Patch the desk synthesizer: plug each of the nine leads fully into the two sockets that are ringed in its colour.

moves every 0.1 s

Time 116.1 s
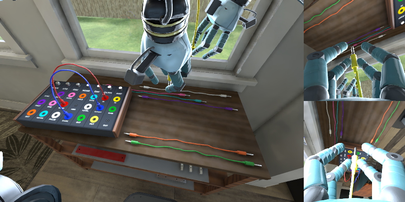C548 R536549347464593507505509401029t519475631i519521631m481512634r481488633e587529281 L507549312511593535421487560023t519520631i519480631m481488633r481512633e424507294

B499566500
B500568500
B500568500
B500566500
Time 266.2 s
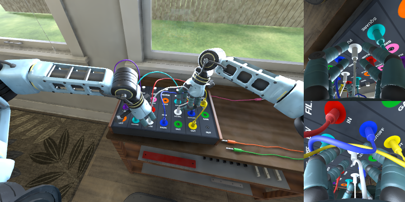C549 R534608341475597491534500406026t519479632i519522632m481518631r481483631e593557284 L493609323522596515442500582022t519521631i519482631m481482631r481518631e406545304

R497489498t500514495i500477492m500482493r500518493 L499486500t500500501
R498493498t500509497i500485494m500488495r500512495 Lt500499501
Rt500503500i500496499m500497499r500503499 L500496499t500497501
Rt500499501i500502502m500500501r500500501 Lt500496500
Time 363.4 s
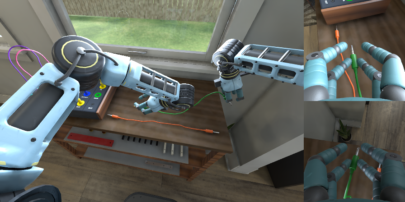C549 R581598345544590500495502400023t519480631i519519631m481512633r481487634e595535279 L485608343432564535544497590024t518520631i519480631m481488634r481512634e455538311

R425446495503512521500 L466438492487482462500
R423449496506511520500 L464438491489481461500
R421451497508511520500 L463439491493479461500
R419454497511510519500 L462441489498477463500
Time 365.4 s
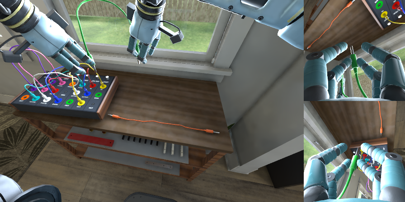C548 R491550345483591539451527417023t519480631i519519631m481512633r481487634e564518283 L449550331525588540436484575024t518520631i519480631m481488634r481512634e380540273

hold
R503500499 L503499498
hold
hold
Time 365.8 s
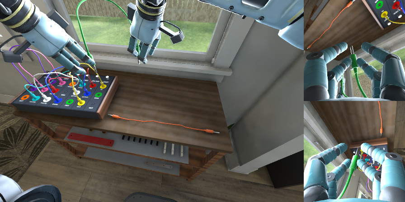C548 R492550345483590539451527417023t519480631i519519631m481512633r481487634e564518283 L450550331524588540437484575024t518520631i519480631m481488634r481512634e380539273

hold
hold
hold
B501505500
B502514500
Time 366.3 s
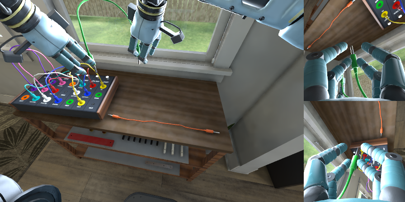C548 R492550345483590539451526417023t519480631i519519631m481512633r481487634e564518283 L450550331524588540437483576024t518520631i519480631m481488634r481512634e380539274

R499500499 B504525500
B506536501
B507544501
B508550501
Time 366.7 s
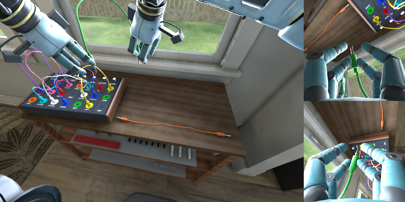C548 R492550345483590539451526417023t519480631i519519631m481512633r481487634e563518283 L449550331524588540437483575024t518520631i519480631m481488634r481512634e380539274

B508555501
B509557501
B509557501
B509554501
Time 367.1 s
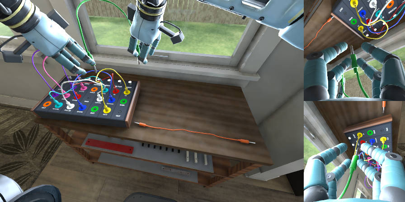C548 R492550345483591539451527417023t519480631i519519631m481512633r481487634e562518284 L450550331525588540437484576024t518520631i519480631m481488634r481512634e378539274

B508550501
B507543501
B505535501
B504525501
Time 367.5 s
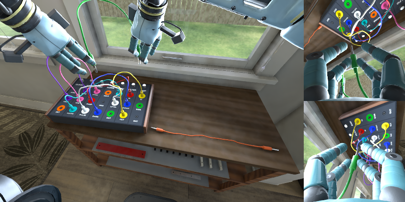C549 R492550345483591539451527417023t519480631i519519631m481512633r481487634e566518282 L450550331525588540437484576024t518520631i519480631m481488634r481512634e381539273

B502514500
hold
hold
hold
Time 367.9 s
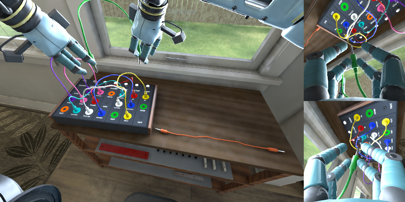C549 R492550345483590539451527417023t519480631i519519631m481512633r481487634e565518283 L450550331524588540437483576024t518520631i519480631m481488634r481512634e381539274

hold
hold
hold
hold
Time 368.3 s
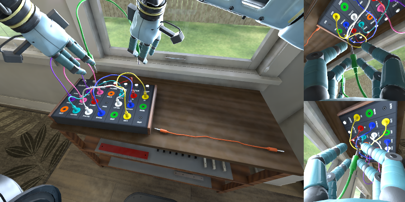C549 R492550345483591539451527417023t519480631i519519631m481512633r481487634e564518283 L450550331525588540437484576024t518520631i519480631m481488634r481512634e381539273

hold
hold
hold
hold
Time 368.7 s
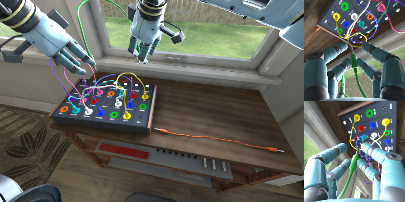C548 R492550345483590539451527417023t519480631i519519631m481512633r481487634e564518283 L450550331524588540437483576024t518520631i519480631m481488634r481512634e380539274

hold
hold
R501510498 L500508492
R501521498 L499518485
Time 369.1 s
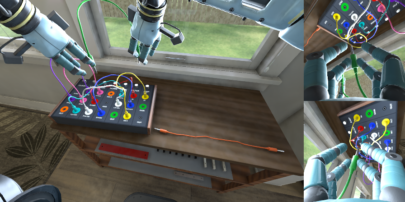C548 R492552345483590539451527417023t519480631i519519631m481512633r481487634e564518283 L450551330524588540437483576024t518520631i519480631m481488634r481512634e380540273

R501530499 L498533479500501500500
R501533499 L498545478
R502539499 L499557483
R502544499 L500563490
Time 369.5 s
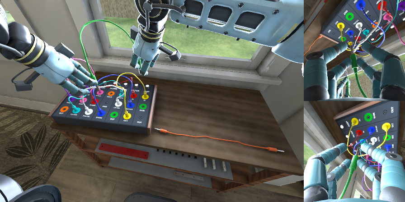C548 R492563345483590539451527417023t519480631i519519631m481512633r481487634e567521285 L449567325525588540437483576024t518520631i519480631m481488634r481512634e376548267

R502549499 L501561497
R502551499 L502556502
R502552499 L502548505
R502552499 L503542507
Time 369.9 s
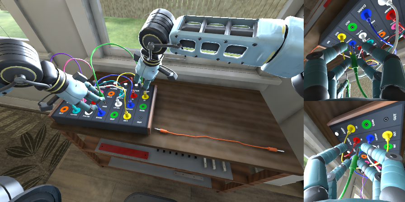C548 R492580345483590539451527417023t519480631i519519631m481512633r481487634e569527287 L449585326525588539437484576024t518520631i519480631m481488634r481512634e375554262

R502551498 L503538508
R502551498500500501500 L503536509
R502547498 L503535509
R502544499 L503535509
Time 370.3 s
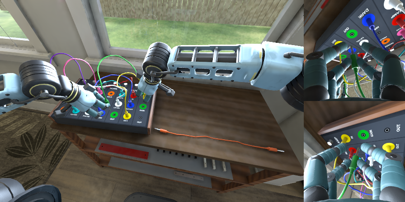C548 R493596345482590539451526417023t519480631i519519631m481512633r481487634e570534290 L450597329525588539437484576024t518520631i519480631m481488634r481512633e375555262

R502536499 L503532508
R501529498 L503528507
R501518498 L502518505
hold
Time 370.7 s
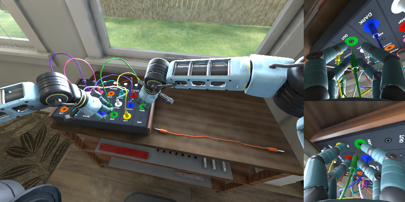C549 R493606345482590539451526417023t519480631i519519631m481512633r481487634e570538291 L451606332525588539437484576024t518520631i519480631m481488634r481512633e375555264

hold
L501500499
hold
hold
hold
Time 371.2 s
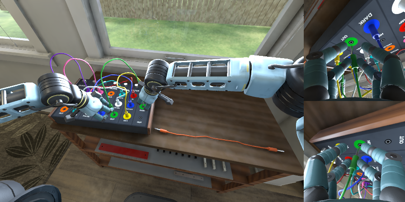C548 R493606345482590539451526417023t519480631i519519631m481512633r481487634e570538291 L451606332525588540437484576024t518520631i519480631m481488634r481512633e375555265

R501500499 L500500499
R500503499501501500500 L500503499
R499508498e495500501 L500507500
R499510498 L500510500499500501500
R499510499 L500510500
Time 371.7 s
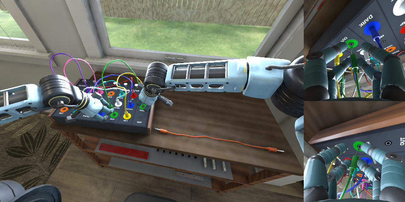C548 R492608345483590540450527418023t519480631i519519631m481512633r481487634e569539291 L450608332525589539437484576024t518520631i519480631m481488634r481512633e375555265

R500507499 L500507499
hold
hold
Rm500497498r500505496
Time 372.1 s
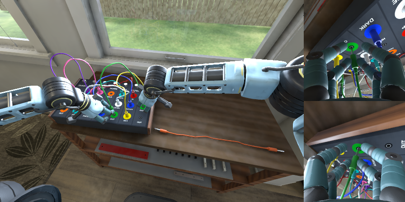C548 R492610345483590540450527418023t519480631i519519631m481512633r481487634e569539291 L450610332524589539437484576024t518520631i519480631m481488634r481512633e375555265

Rm500494496r500503496
Rm500492495
Rm500489494r500506495
Rm500487493r500512494
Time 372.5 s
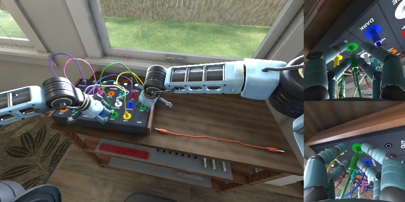C548 R492610345483590540450527418023t519480631i519519631m481511631r481485632e569539291 L450610332524589539437484576024t518520631i519480631m481488634r481512633e375555265

Rm500486494r500517493
hold
R501500499 L501500499
R501504499m500498501 L501504499
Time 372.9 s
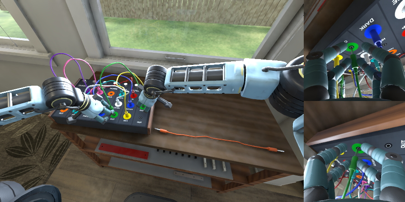C548 R492610345483590540450527418023t519480631i519519631m481512631r481486631e569539291 L450610332524589539437484576024t518520631i519480631m481488634r481512633e376555265

R501508499m500496501 L501508499
R501511499m500493501 L501510499
R501512500m500487498 L501511500
Rm500483495 L500509499
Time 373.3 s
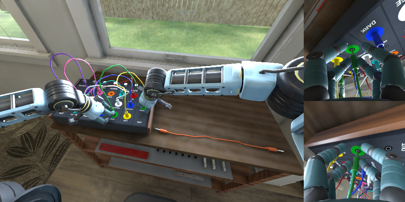C548 R492612345482590540450527418023t519480631i519519631m481516634r481490630e568541292 L450612332525589539437484576024t518520631i519480631m481489633r481512633e375556266

R501508500 Lm500503496r500496496
Lr500497496
Lm500502496r500496496
Li500500501m500504497r500492495
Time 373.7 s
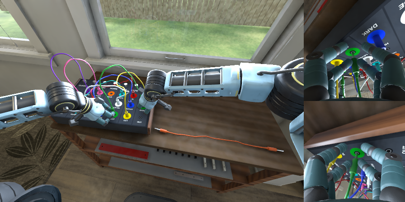C548 R492614345482590540450527418023t519480631i519519631m481513634r481489630e568541292 L450614332525589539437484576024t518520631i519480630m481489630r481512631e375556266

Li500501501m500505498r500490495
Li500501502m500506500r500490497
hold
Li500499500m500501502r500501503
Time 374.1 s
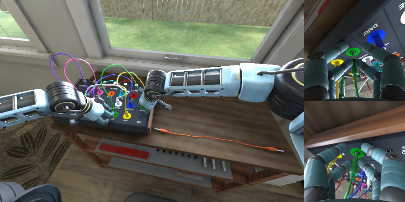C548 R492614345482590540450527418023t519480631i519519631m481513634r481488630e568541293 L450614332524589538437484576023t518520631i519481631m481490630r481509630e375556266

Rm500486495 Lr500502503
Rm500493498r500506498 L501502501i500499500r500500501
Rm500501500r500499500 Lm500500499r500499498
R501499500498499500500t500502500i500498500 Lt500498500m500499499
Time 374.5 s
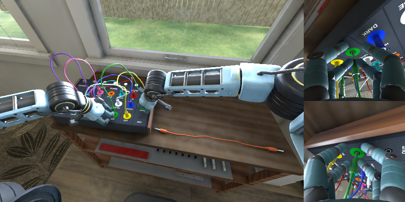C548 R492614345482590540450527418023t519480631i519519631m481514634r481487631e568541293 L450614332524589539437484576023t518520631i519481631m481490631r481511632e376556266

R501495501494498500500t500503500i500497500r500501500 Lt500497500
R501488503488496501500
R501481503481495502500m500499500
R501479503480494503500 L501499501499501500500
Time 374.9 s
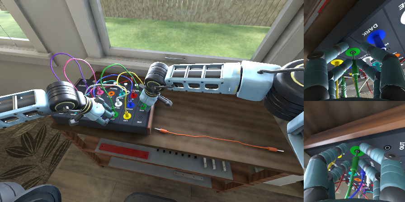C548 R492611346481594529453517414018t519483631i519517631m481515634r481487631e568543293 L450614332524589538437484576020t518517631i519481631m481489631r481510630e376556266

R501481502482494504500r500502499 L501494502495502501500m500501500r500498499
R500487501487496503500m500498499 L502488503490503502500
Rm500498499r500501499 L503480503485504504500i500501500e510486525
Rm500502499r500496500 L504478503484504504500e512483527
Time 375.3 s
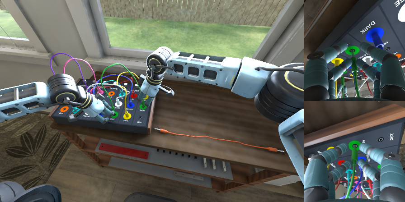C549 R492606346477597512457501410018t519483631i519517631m481514634r481488630e566545293 L451612332524593529440491579021t518517631i519480631m481488631r481510630e377554270

Ri500501500m500507498 L504478502486504504500m500503499r500497499
Rm500505498r500495501 L503484501490503502500
L502490500494502501500t500501500m500504498
Rm500500499 L502495500
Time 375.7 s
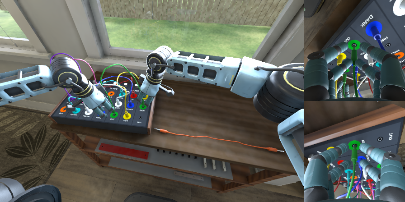C549 R492606346476597511457500410018t519483631i519517631m481519632r481484631e566545293 L451606333521596515443500582020t518517631i519481631m481490630r481509630e380550276

hold
Rr500499500 Lr500499500
Rm500499500
Lm500501500
Lt500504500i500496500m500496500r500504500
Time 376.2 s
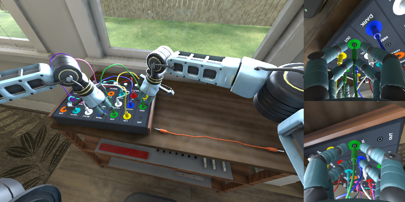C549 R492606346476597511457500410019t519483631i519517631m481518631r481483631e566545293 L451606333521597515443500582021t518518631i519481631m481490630r481509630e380550276

Lm500495500r500505500
Lt500503500i500497500
Lm500495500r500505500
Lm500492501r500507501
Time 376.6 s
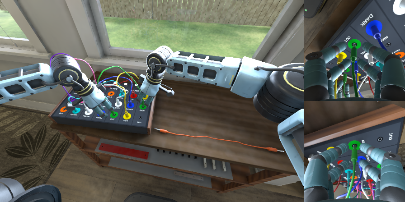C549 R492606346476597511457500410019t519483631i519517631m481518631r481483631e566545293 L451606333521597515443500582027t518521631i519478631m481485630r481514630e380550276

Lr500507501
Li500501500r500506501
hold
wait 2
R503499498t500504500i500496500m500494500r500505500 L499499496t500495500i500506500m500505500r500496500
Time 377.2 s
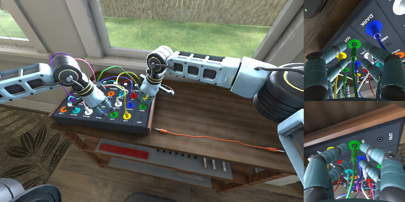C549 R492606346476597511457500410018t519483631i519517631m481517631r481483631e566545293 L451606333521597515443500582026t518521631i519479631m481479631r481521631e380550276

R505499497 L497499495
Rt500505500 L497499495t500495500i500506500r500495500
Rt500505500i500496500m500494499r500505500 Lt500495500i500506500m500505500r500495500
Rt500505500i500496500m500494500r500505500 L500499498t500495500i500506500m500505500r500496500
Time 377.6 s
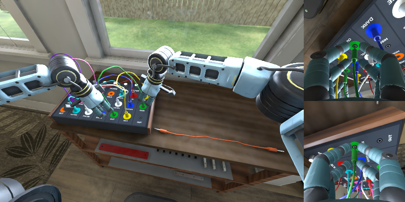C548 R493606345476597511457500410008t519489631i519513631m481511631r481488631e567545293 L450606332521597515443500582012t518515631i519486631m481485631r481515631e379550275

Rt500505500i500496500 Lt500495500i500506500m500505500r500495500
Rt500505500i500496500m500495500r500505500 Lt500495500i500506500m500505500r500496500
Rt500505500i500496500m500500499r500500499 Lt500495500i500506500m500505500r500496500
Rt500505500i500496500m500501499r500500499 Lt500495500i500506500m500505500r500495500
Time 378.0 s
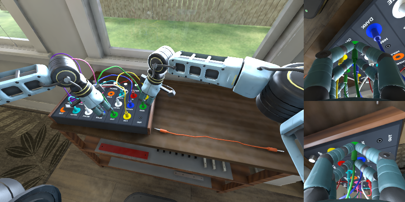C548 R493606345476597511457500410000t519494631i519509631m481508631r481490631e567545293 L450606332521597515443500582000t518508631i519493631m481490631r481511631e379550275

Rt500505500i500496500r500500499 Lt500495500i500506500m500505500
Rt500505500i500495500 Lt500495498i500508496m500508497r500492497
R500500499i500494499r500499500 L501500499t500483491i500526484m500526485r500474486
R499504499t500502499i500495499 L502502501t500471480i500541465m500541467r500458468
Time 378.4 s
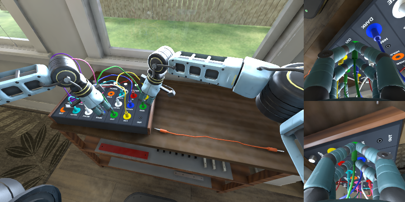C548 R493606345476597511457500410000t519496633i519509632m481509631r481489631e567545293 L450606332521597515443500582000t518506631i519495631m481492631r481509631e379550275

R498509499t500502498i500493497m500496499r500504499 L502505502t500465471i500546450m500548451r500452452
R498513499 L502509502t500466472i500546450
R499516500t500507497i500492496m500495498r500506498 L501512501t500467473
R500519500i500493497 L501516500t500468474
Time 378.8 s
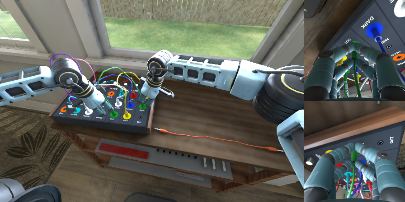C548 R492609346476596512457500410000t519496632i519508632m481508630r481490630e566546294 L451608333522596515443500582000t518504629i519495631m481493631r481508631e379550277

R500519500t500506498i500494497 L500517500
R500517500 L500517500
L499518500m500547452r500454453
L500516500
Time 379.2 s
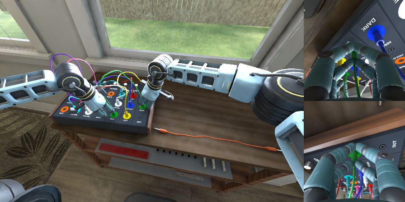C548 R492612346475596512457500410000t519497632i519509632m481509630r481491630e566548294 L451611334522596516443499582000t518504629i519495631m481493631r481508631e379551277

Ri500494497
Rt500504497 L499509499
hold
Rt500503498i500494497
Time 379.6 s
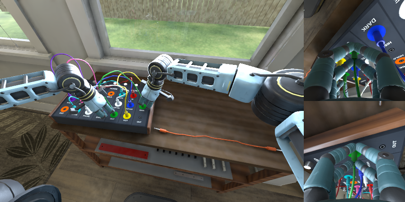C548 R492612346475596512457500410000t519497631i519509631m481509630r481491630e566548294 L451612334522596516443499582000t518504629i519495631m481493631r481508631e379551277

hold
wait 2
R500503500t500501498i500497498m500497499r500503499 L500504499t500471477i500543456m500544458r500456459
R501500499t500494499i500503499m500502500r500499500 L501500499t500486491i500527480m500528481r500472481
R501499499t500486500i500510500m500507501r500494501 L502499499t500506500i500499497m500501497r500498497
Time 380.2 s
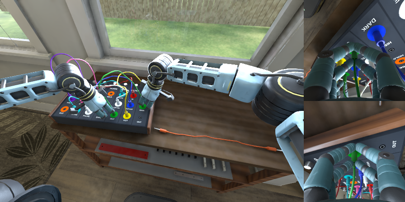C548 R493612346476596512457500410000t519495630i519509631m481509630r481490630e566548294 L451611334522596516443500582000t518504629i519495631m481492631r481508631e379551277

Rt500485500i500512500m500509501r500492501 Lt500513502i500487500m500490500r500509500
Rt500489501i500509501m500509502r500491502 Lt500514502m500489501r500510501
R501498498t500496500i500504500r500494501 L501498498t501513502m500489501r500510501
R500493499m500502500r500498500 L501493498t501509501m500495501r500505501
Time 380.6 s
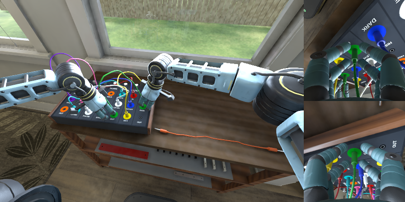C549 R493612345476597511457500410023t519481631i519519631m481518631r481482631e567547293 L451611333521597515443500582017t518518631i519484631m481483631r481517631e380551277

R499487500 L500488499m500499500r500501500
R498484500t500501500i500499500 L500485500t500503500
R498483500 L500485500t500501500m500502500
R499487500 L500489499t500499500
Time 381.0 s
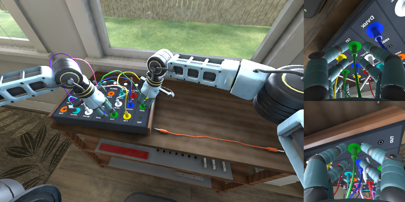C549 R492608345476597511457500410021t519481631i519519631m481518631r481482631e566546293 L451607333521597515443500582024t519523631i519483631m481481631r481518631e380550276

Lt500497500m500501500
R501497499t500501500i500499500 Lt500496500
hold
Lt500498500
hold
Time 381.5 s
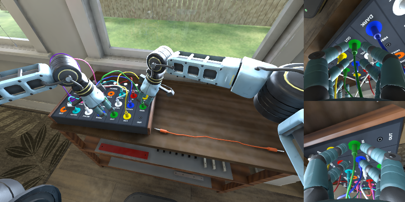C549 R492606346476597511457500410019t519483631i519518631m481518631r481482631e566545293 L451606333521597515443500582020t519518631i519483631m481482631r481518631e380550276

R501493499t500499500i500501500m500501500r500499500 L501496499i500499500m500499500r500501500
R501482499500500499500 L501489499
R501463499498500496500 L501476499499500502500
R500444499496500491500 L501462499497500505500
